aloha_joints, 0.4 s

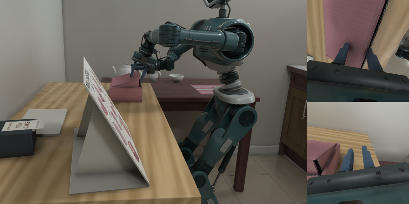R joints 36 58 -75 137 -36 -79 70, 455 -211 122, 99 -7 -10, -2 -93 36, 22. L joints 95 16 -97 105 73 -83 -2, 453 -3 108, 34 -1 -94, -94 5 -34, 44. Torso joints 387. Base. Camera 578 1459 405, -14 -95 -28, -99 14 3
[1.655, 0.286, -1.686, 1.833, 1.272, -1.445, -0.038, 0.40, 0.621, 1.020, -1.303, 2.386, -0.633, -1.376, 1.224, 0.20, 0.387, 0.000, 0.000, 0.000]

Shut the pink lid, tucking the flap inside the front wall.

[1.555, 0.205, -1.584, 1.428, 1.720, -1.610, -0.401, 0.55, 0.621, 1.020, -1.303, 2.386, -0.633, -1.377, 1.223, 0.20, 0.387, 0.000, 0.000, 0.000]
